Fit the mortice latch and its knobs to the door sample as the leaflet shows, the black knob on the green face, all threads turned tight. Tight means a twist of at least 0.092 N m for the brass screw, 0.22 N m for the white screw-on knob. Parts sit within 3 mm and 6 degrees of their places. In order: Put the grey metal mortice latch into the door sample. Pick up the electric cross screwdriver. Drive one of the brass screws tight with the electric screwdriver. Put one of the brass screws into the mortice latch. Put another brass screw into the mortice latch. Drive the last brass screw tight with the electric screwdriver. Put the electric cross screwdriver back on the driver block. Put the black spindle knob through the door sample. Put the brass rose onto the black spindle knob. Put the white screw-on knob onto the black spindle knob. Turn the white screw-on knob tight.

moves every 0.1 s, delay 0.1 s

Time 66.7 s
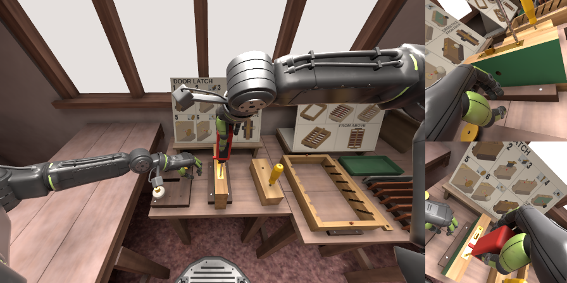C544 R509570324498600496495504600035t519520625i522571626m503570625r487567622l472564609e589521296 L484627331534594502420530448017t515469624i524437625m507437626r490460566l479461559e386569280 E500543

hold
Rt503543483
hold
hold
R501498498500497499500t504543483m500487495
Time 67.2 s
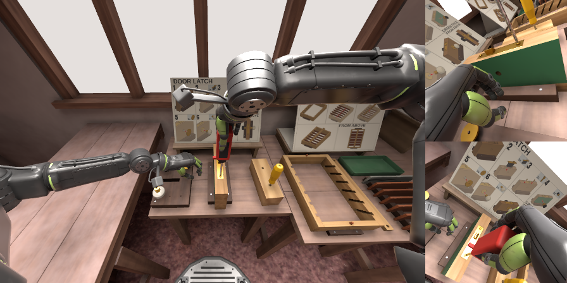C544 R509570324498600496495504600035t519520625i522571626m503570626r487568622l472564609e589521296 L484627331534594502420530448017t515469624i524437625m507437626r490460566l479461559e386569280 E500543

R501495498500493499500
R500493499500490500500
R500491499501490501500t505543483i498476493
R501490498501492500500
R500492498500494500500
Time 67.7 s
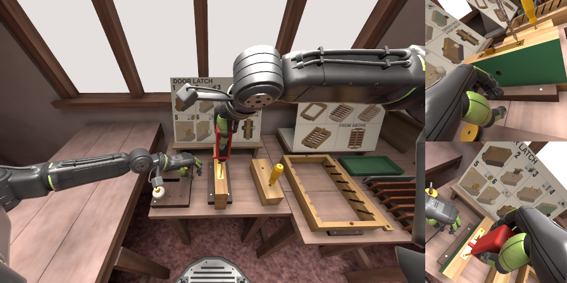C544 R509568323499600496482504598034t523521625i522571626m503569625r487566621l472564609e591522295 L484627331534594502420530448017t515469624i524437625m507437626r490460566l479461559e386569280 E500543

R500495499500496500500t499541484i500473492
hold
R501498499t496540484i500473491
Re500497498
hold
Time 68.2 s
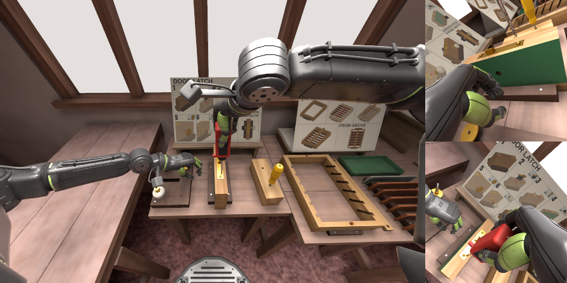C544 R509567323500600496475504597034t526522624i521572626m503569625r487565621l472564609e592522294 L484627331534594502420530448017t515469624i524437625m507437626r490460566l479461559e386569280 E500543

hold
R499500499
R497502500
R498503499t495541484
R500503499
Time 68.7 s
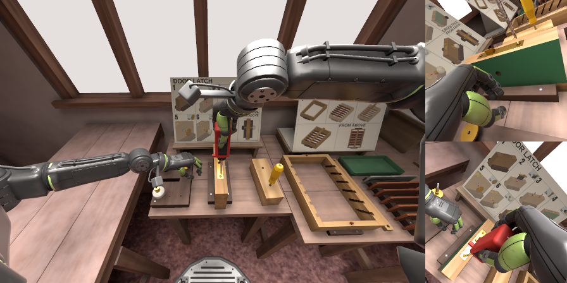C544 R508567324500600496475504597034t525522624i521572626m503569625r487565621l472564609e592522295 L484627331534594502420530448017t515469624i524437625m507437626r490460566l479461559e385569280 E500543

R501503499
R501502499
hold
R501499498
hold
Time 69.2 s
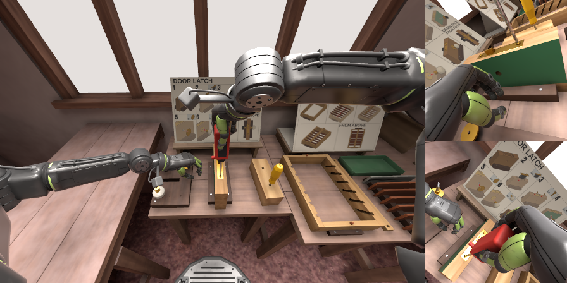C544 R508569324500600496475504597034t524521625i521572626m503569625r487565621l472564609e591523295 L484627331534594502420530448017t515469624i524437625m507437626r490460566l479461559e386569280 E500543

hold
hold
Rt495541483r501496499
R501500499
R501501499
R500502499
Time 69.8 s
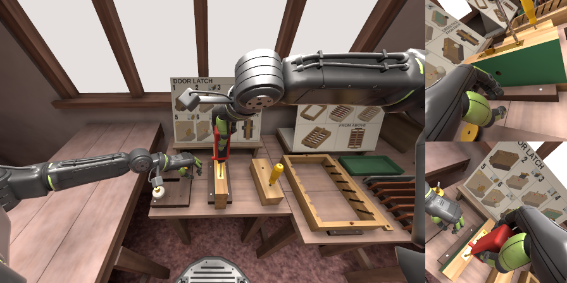C544 R508570324500600496476504597034t523521625i521572626m503569625r487566621l472564609e592523295 L484627331534594502420530448017t515469624i524437625m507437626r490460566l479461559e386569280 E500543

R501503498
R501504498
hold
Ri499476492m502487495
hold
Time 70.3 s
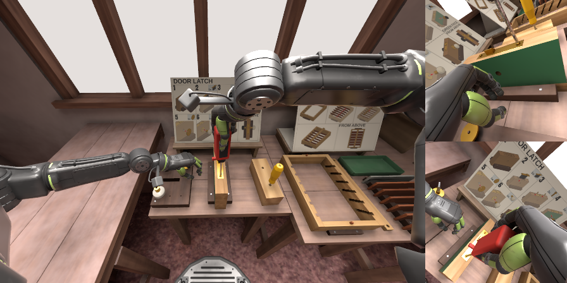C544 R507570324499600496475503597035t519520625i521571626m503570625r487568621l472564609e592523296 L484627332534594502420530448017t515469624i524437625m507437626r490460566l479461559e386569281 E500543

Rt503543483i499477493
hold
Rt510544483i499479494
Rt515544483i499481494m499486495r501491497
Rt520545483i498483495
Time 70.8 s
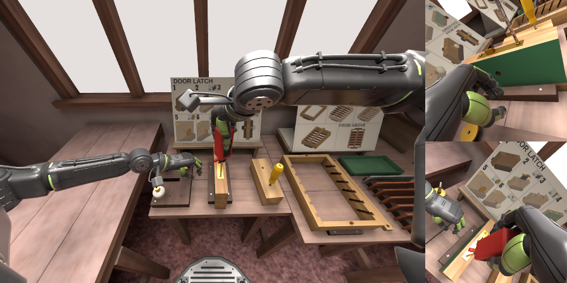C544 R507570324500600496474503596035t505518624i522566625m505571625r488573622l472564609e592523296 L484627332534594502420530448017t515469624i524437625m507437626r490460566l479461559e386569281 E500543

Rt523546482i498484495
Rt524546482m499485495r500491497
R502504500
hold
hold
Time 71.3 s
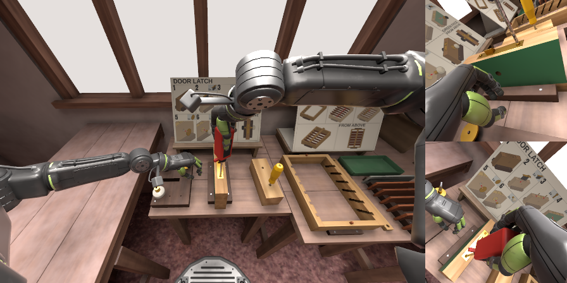C544 R507570324499600496473503596036t508518624i522567625m505572625r487573621l472564609e592524296 L484627332534594502420530448017t515469624i524437625m507437626r490460566l479461559e386569281 E500543

R501503499500496500500
R501502498500489500500
R500501498500486500500t521546481i498482494r500493498
R499500498500485500500
R498500497501484500500t516545481i498479493m499486495r500495499
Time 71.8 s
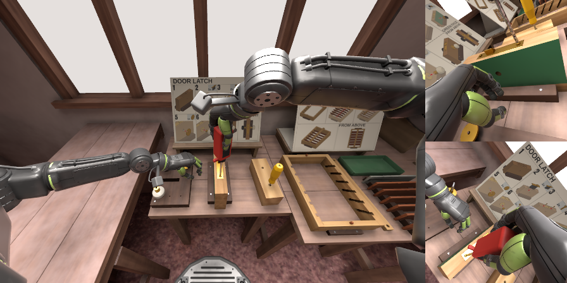C544 R507570323500600496454504589036t516519624i521569626m504571625r487570621l472564609e595526295 L484627331534594502420530448017t515469624i524437625m507437626r490460566l479461559e385569280 E500543

R498499497501484500500e507506498
R499497497500484500500
R499496497500484500500t509543482i500475492m501488496r501497500
R499494497501487500500
R499492497501490500500t504540483i501473492r501497500
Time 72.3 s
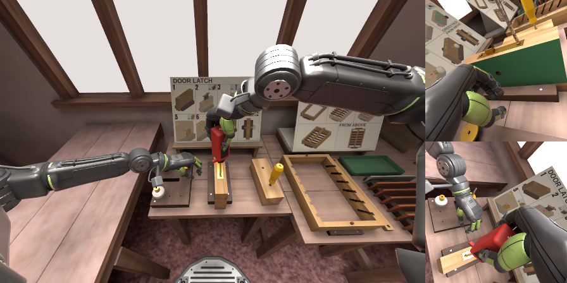C544 R507570322502600496428504569033t528523624i519573626m502569625r487566620l472564609e599531294 L484627331534594502420530448017t515469624i524437625m507437626r490460566l479461559e385569280 E500543

R499490497500492500500
R500488498500494501500t499538484i501472491m501489496r500497500
R501492498t495537485r500498500
R501498499t490535487i502471491r500498500
R500499500499500499500t489535487r500498500
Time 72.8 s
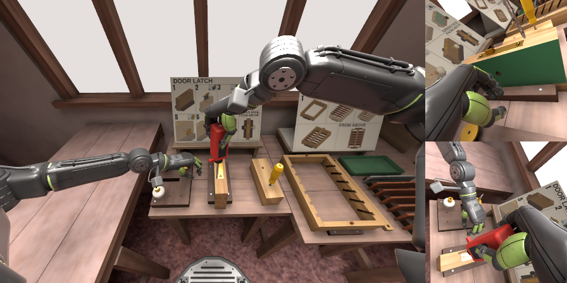C544 R507567322502600497420503560029t535526623i517573626m502566625r488562620l472564609e599532294 L484626331534594502420530448017t515469624i524437625m507437626r490460566l479461559e385569280 E500543

hold
R501498499500500500500t489536486r500498500
R501498498t489537485r501497499
R501496498 L501497498
R501489499t488537485 L501489499
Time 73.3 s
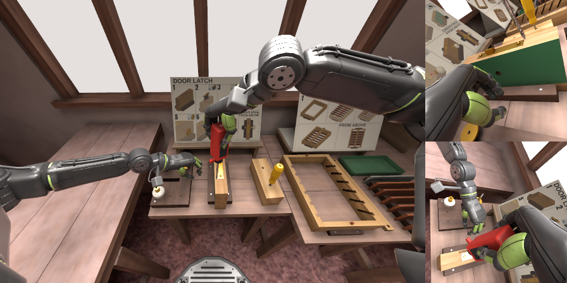C544 R507567322503600496420504560031t531524624i518573626m502568625r488562621l472564609e599532294 L484627331534594502420530448017t515469624i524437625m507437626r490460566l479461559e385569280 E500543

R503482501501501500500 L500479499
R512483506502507499500 L499468499500499500500
R523488513503513498500t490539485e511491489 L497460499499498499500t500506500i500494500m500494500
R530493518503516498500e515494487 L491459498496495497500t500518500i500482500m500482500
R533496519504516498500t490539484i501472491m502489496e515498488 L483464498494491495500t500520500i500480500m500480500
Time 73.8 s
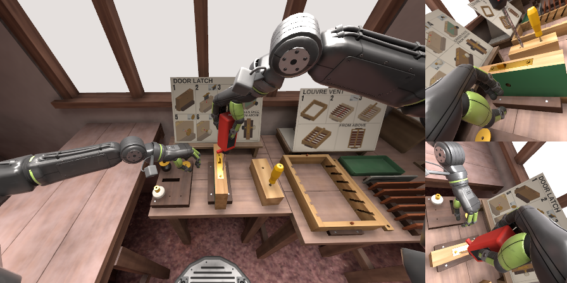C544 R512561325504600499427504568033t527523624i519573626m502568625r488564621l472564609e601529292 L483614331534594502421530447018t515470624i524437625m507436626r490460566l479461559e383563278 E500543

R536500519504516498500e517502487 L477474499492488493500
R540503519503514498500e519506486 L474482499491487493500
R543508517502510499500t492541484i501474492e522512484 L473486499491487493500
R545512515502506499500e524517482 L474486498491487492500
R546515512e524517479 L475487498491487492500
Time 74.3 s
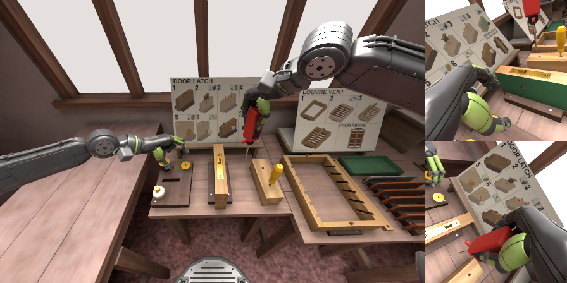C544 R536564337507600503449501586034t522520625i521571626m503569625r488566622l472564609e612531284 L469600331547588497441529425058t514490624i524417625m507416626r490460566l479461559e375559266 E500543

R546516510 L474487498491487493500
R541517509t496542483i499476492 L474487498491488493500
R534519508 L473487498491488493500
R521521505 L473487499491487492500
R509523501501501499500 L473487499491486492500
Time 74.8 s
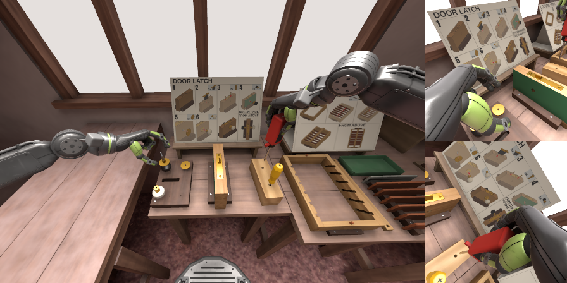C544 R557575343507600504449501586035t520520625i522570626m504569625r488567622l472564609e623541273 L455592330561579496465521409058t514490624i524417625m507416626r490460566l479461559e370557252 E500543

R501521499t498543483r501492497 L473488498491487493500
R499516499 L473487497491487493500
R500508499 L473487498491487493500
L474487498491487493500
L479489498493490494500
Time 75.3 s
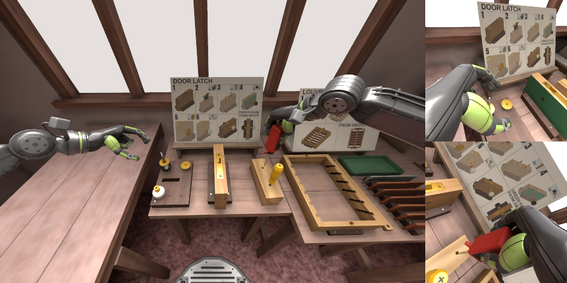C544 R559584344508600504450500587035t520520625i522570626m504569625r488567621l472564609e625545271 L440585330572569500492507401058t514490624i524417625m507416626r490460566l479461559e368555239 E500543

L485492498495493495500
Rt499543483m500489496 L492495499497495497500
L496497499
hold
hold
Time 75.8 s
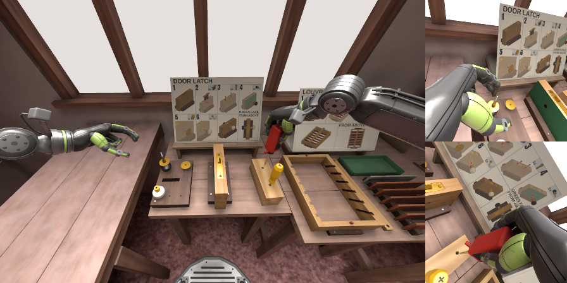C544 R559584344508600504450500587035t521520625i522570626m503569625r488567621l472564609e625545271 L434582330576564503503501400058t514490624i524417625m507416626r490460566l479461559e367554234 E500543

hold
R499499498500505500500t500543483
R498500498500511500500
R497501498501514499500
R497501498501515499500e495494507
R498503498500511500500
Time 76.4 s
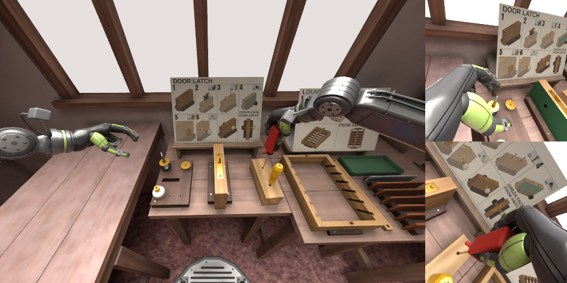C544 R558584344509600504460500592035t522520625i522570626m503569625r488567621l472564609e623545273 L434582330576565502503501400058t514490624i524417625m507416626r490460566l479461559e367554234 E500543

R499506498500506500500
R500509498
R501508499500501500500
R501504498
hold
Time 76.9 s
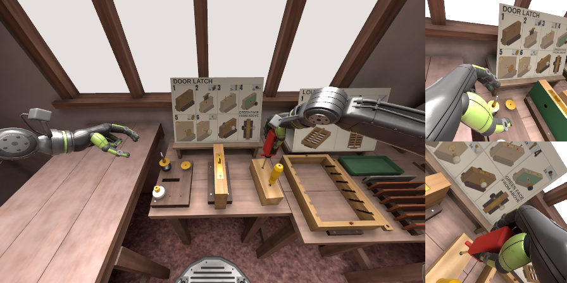C544 R557589343510599503473500596035t522520625i522570626m503569625r488567621l472564609e623545274 L434582330576565502503501400058t514490624i524417625m507416626r490460566l479461559e367554234 E500543

R500498499
hold
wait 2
R501506499t499536488i498480494m501492497r500494498
R501514499t499530491i498484495m501494498
R500520498t498526493i499486496m501495498r500495498
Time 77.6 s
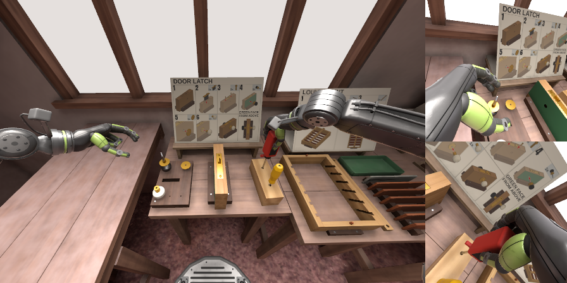C544 R557591343510599503474500596035t522520625i521570626m503569625r488567621l472564609e623546274 L434582330576565502503501400058t514490624i524417625m507416626r490460566l479461559e367554234 E500543

R500521498t497522495i500488497m500496499r500496499
R500517498t497520496
R501510499t497518496i500489498m500496499r501497499
R501504499t497517496i500490498
R500500499t497517497m501497499
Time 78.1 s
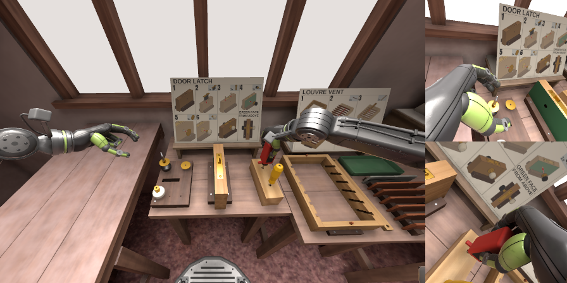C544 R557601343510599503474500596036t522519625i520571626m503569625r487566621l472564609e623550275 L434582330576565502503501400058t514490624i524417625m507416626r490460566l479461559e367554234 E500543

Rt497516497
Rr500497499
Rt497516497i500491498
Rt497515497
R501499499t498511498i500493499m500498499r500498499
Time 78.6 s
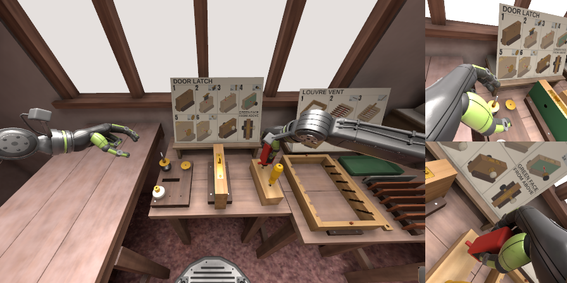C544 R557602343510599503474500596036t522519625i520571626m504569625r487567621l472564609e623550275 L434582330576565502503501400058t514490624i524417625m507416626r490460566l479461559e367554234 E500543

Rt499504500i500498500m500499500r500499500
Rt500499500i500501500m500501500r500501500l500501500
Rt500497500i500503500m500503500r500503500l500504500
Rt500496500i500505500m500505500r500505500l500506500
Rt497490499i500512499m500512500r500513501l500515500
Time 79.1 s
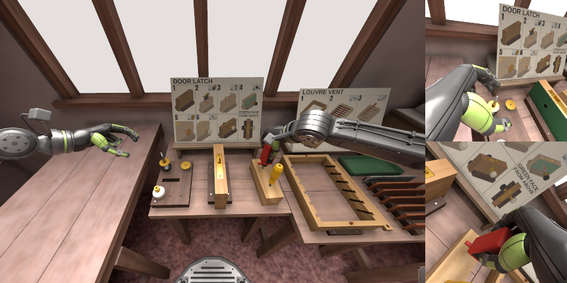C544 R557602343510599503474500596040t522517625i520573626m504571625r487568621l472566609e623551275 L434582330576565502503501400058t514490624i524417625m507416626r490460566l479461559e367554234 E500543

Rt495494499i501509499r500513501l500515500
Rt494497499l501511500
Rt496501500i501501500l500506500
Rl500503500 L501499499
R500498499t499501500i500499500
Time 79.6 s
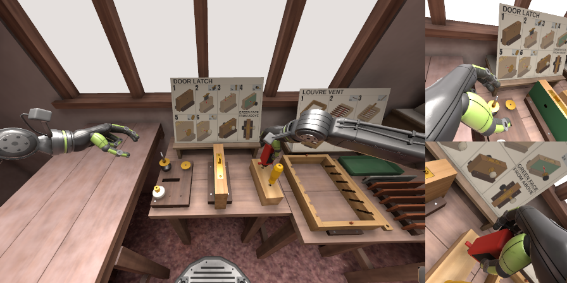C544 R557602343510599503474500597057t516510624i521583625m504583625r487582622l473583609e623550275 L434582330576565502503501400058t514490624i524417625m507416626r490460566l479461559e367554234 E500543

R500490499t499501500
R501480499e498488500
R501470499
R500462499
R495460498
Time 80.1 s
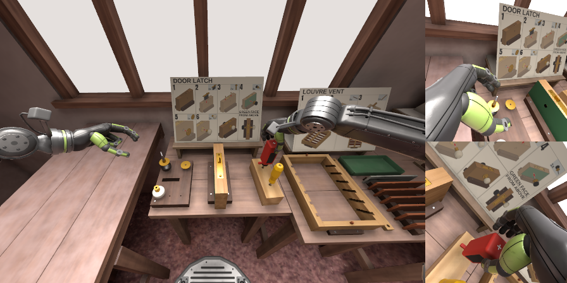C544 R557591343510599503474500597056t515511624i521582625m504583625r487582622l472584609e623546274 L435582330576565502503501400058t514490624i524417625m507416626r490460566l479461559e367554234 E500543

R491463497
R489472497
R490483497
R495492497
hold
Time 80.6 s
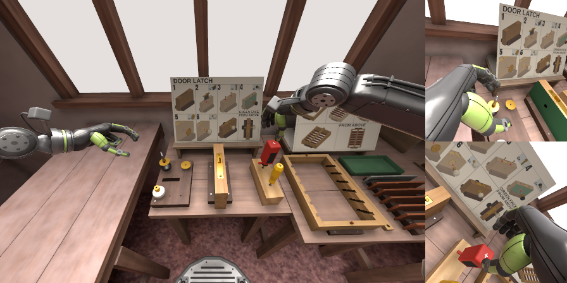C544 R552576342510599503474500596056t515511624i521582625m504583625r487582622l472584609e620540277 L435582330576565502503501400058t514490624i524417625m507416626r490460566l479461559e368554234 E500543

hold
R501499499
hold
Rt499498501i499504501m500495498r500499500
Rt500491501i498511501m501481489r501485495l501494500
Rt500483500i496517500m501468472r502465478l504472494
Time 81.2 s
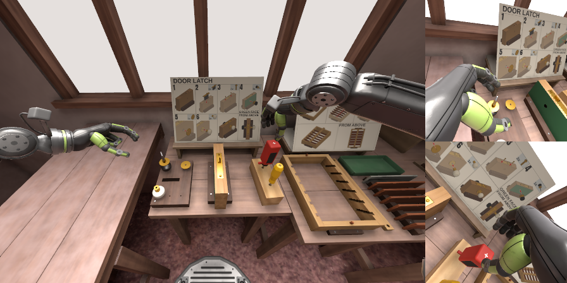C544 R552576342510599503474500596056t515511625i521583626m504582625r487582622l472584609e620539277 L435582330576565502503501400058t514490624i524417625m507416626r490460566l479461559e367554234 E500543

Rt500480498i495517498m502467460r502462458l506457475
Ri498513497m500480463r501474451l505463455
Rt500492498m500491476r501491467l503482460
Ri498503499m501498490r501498488l500497476
Ri498501500m501500496r501500498l501500494
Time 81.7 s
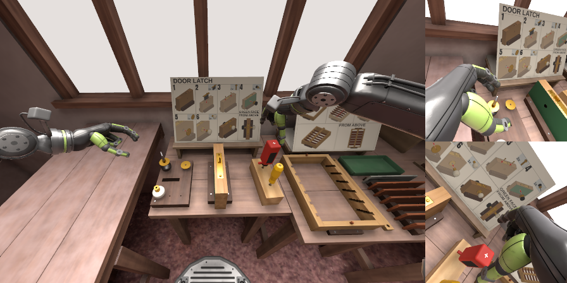C544 R552576342510599503474500596070t515489623i517605624m506544579r490540570l478538569e620539277 L435582330576565502503501400058t514490624i524417625m507416626r490460566l479461559e367554234 E500543

Rr500500498l501500498
R500499499t500506501i499496501l500501497
R492500499500498500500t500517502i500488502m500500499l500501497
R482500500499495501500t500516501i500488501
R469500501499491502500t500513500i500492499
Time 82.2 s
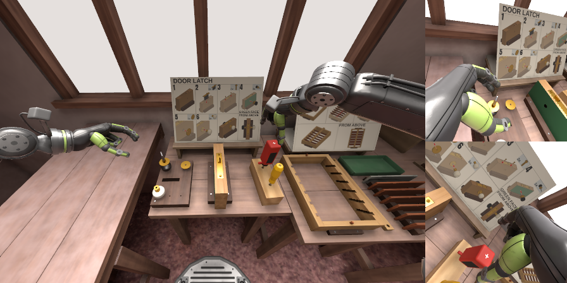C544 R551577342510599503473500596062t515494624i515599626m507544575r490540567l479539560e619539278 L435582330576565502503501400058t515490624i524417625m507416626r490460566l479461559e367554234 E500543

R457501501499488502500t500511499i500497498e480494522
R451501501499486503500t500514500i500493499e474494525
R449501502499486503500t500515500i500488500e473497525
R449502502500486503500t500512500i500487500
R449503501500485503500t500509500i500488500
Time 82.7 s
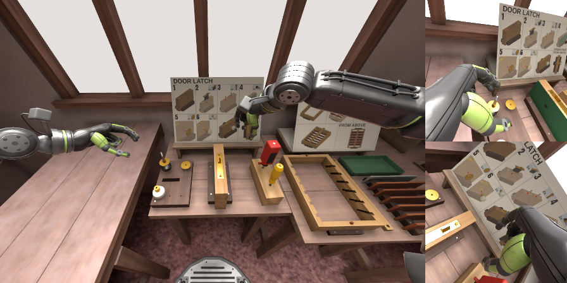C544 R530578343506600502454501589036t515514624i515587625m506544574r490540566l479539560e607537290 L435582330576565502503501400058t514490624i524417625m507416626r490460566l479461559e368554234 E500543

R450506502499484503500t500501500i500489500
R450508502499484502500t500501500i500495500
R450509502500484502500t500502500i500495500e463506520
R450510503500483502500t501506499i501494499r500500499l500500499e461507518
R451513503500482501500t500501500i500498500l501500500e457511517
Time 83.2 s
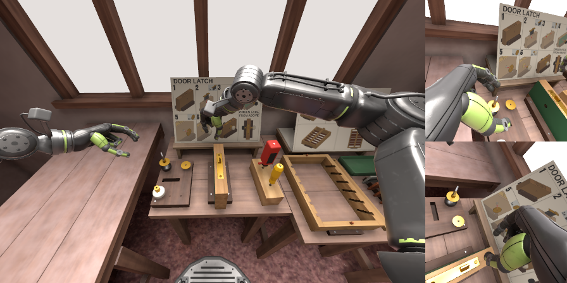C544 R501581345502600501430501571019t515523624i515571625m506544574r490540566l479539560e588540303 L435582330576565502503501400058t514490624i524417625m507416626r490460566l479461559e368554234 E500543

R451515503501482501500t501507498i501492498m500500499l500500499
R451514503501483501500t499499500i499501500m500500501l500500501
R452514503501483500500t500505499i500495499m500500499l500500499
R452515503501482500500t499497501i499504501m500500501r500500501l500500501
R452515503501482501500
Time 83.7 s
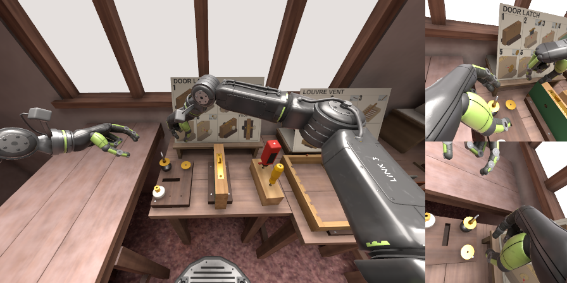C544 R470590347501600500409501540011t515528623i515566625m506543574r490540566l479539559e563548310 L435582330576565502503501400058t514490624i524417625m507416626r490460566l479461559e368554234 E500543

R457517502501485501500
R466520502501488500500
R480519501501492500500e470510493
R494516500
R502511500
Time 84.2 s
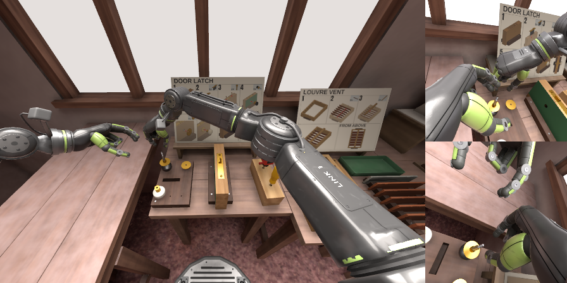C544 R449601349501600500401501515015t515526624i515568625m506544575r490540566l478539560e538556308 L435582330576565502503501400058t514490624i524417625m507416626r490460566l479461559e368554234 E500543

R503505499
hold
hold
R500507497499500500500i500499500
R500515496t501504499i501496499m500500499r500501499l500500499
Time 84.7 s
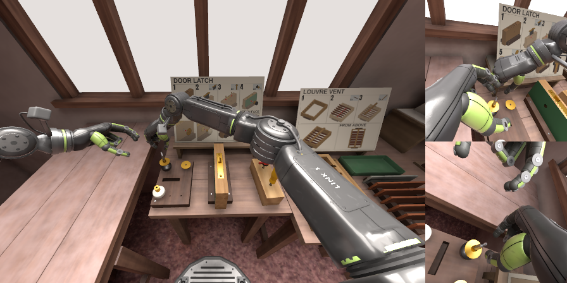C544 R449604349501600501401500515015t515526624i515568625m506544575r490540567l478539560e538558308 L435582330576565502503501400058t514490624i524417625m507416626r490460566l479461559e368554234 E500543

R501519497t500501500i500499500
R501520498m499500500
R501521498t500498501
R501519498m500500501l501500500
R501516498
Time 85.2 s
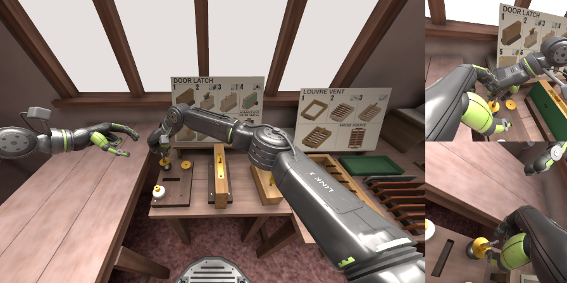C544 R449615348501600500401501515013t515527624i515567625m506543574r490541566l478539559e537564308 L435582330576565502503501400058t514490624i524417625m507416626r490460566l479461559e368554234 E500543

R501512499
R502506499
R502501499
hold
Rt500506500i500496500
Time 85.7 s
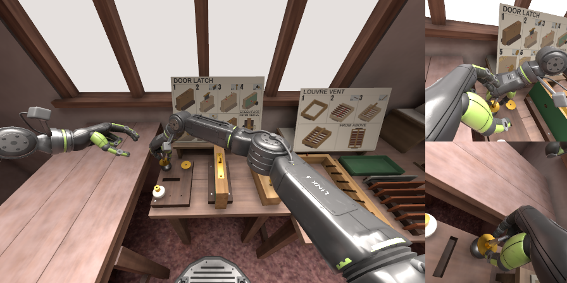C544 R449621348501600500401501515014t515526625i515567625m506543575r490541566l479539559e537568307 L435582330576565502503501400058t514490624i524417625m507416626r490460566l479461559e368554234 E500543

hold
Rt500506500i500495500
Rt500505500i500495500
Rt500505500i500495500
Rt500505500i501495500
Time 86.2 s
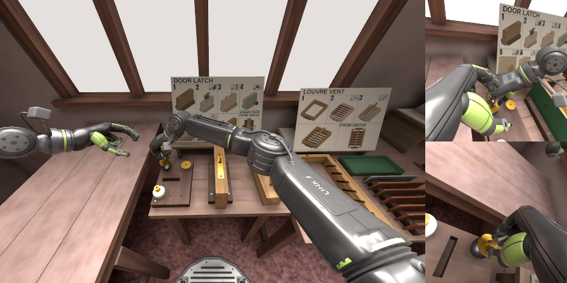C544 R449621348501600500401501515004t515533625i515561625m506543575r490541566l479539559e537568307 L435582330576565502503501400058t514490624i524417625m507416626r490460566l479461559e368554234 E500543

Rt500505500i501495500
Rt500505500i501495500
Rt500502500i500499500
Rt501508497i501492497m500500499
Rt502516493i503484493m500500497r500500497l500500497
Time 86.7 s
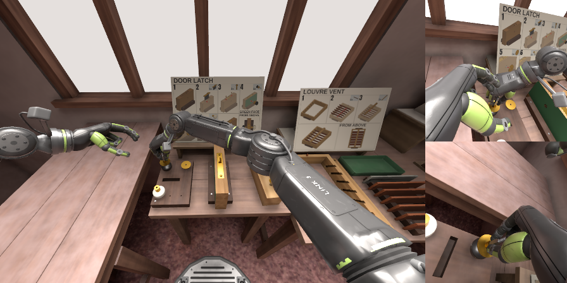C544 R449621348501600500401501515000t515537625i516558626m506544575r490541566l479539559e537568307 L435582330576565502503501400058t514490624i524417625m507416626r490460566l479461559e368554234 E500543

Rt503522490i504479490
Rt502521491m500500497r500500497
Ri503480491m500500497r500500497l501501498
Rm500500497l501501498
Rm500500497r500500497l501501498
